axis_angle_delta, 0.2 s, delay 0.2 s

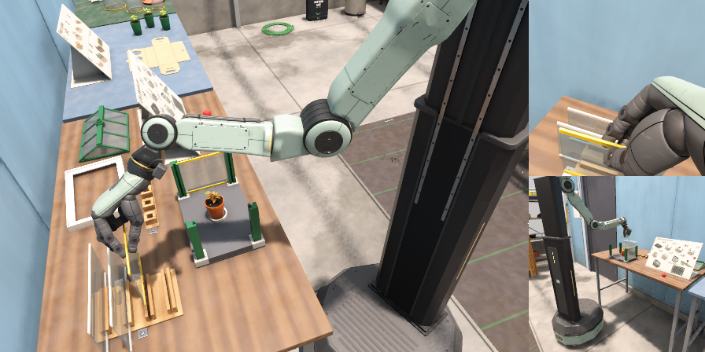R 704 -265 211, 18 36 -91, 93 -38 3, 0, tips 19 46 148, 31 62 150, 8 64 150, -13 51 68. Base. Camera 743 343 857, -42 -61 -67, -79 61 -6

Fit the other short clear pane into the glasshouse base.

position: -3.0 0.1 4.9; rotation: -0.02 0.03 -1.00 14.4; thumb: 0.2 2.0 -0.7; index: -0.3 -1.0 -0.4; middle: -0.1 -0.9 -0.4; ring: 0.0 -0.1 0.0
base: 0.0 0.0 0.0
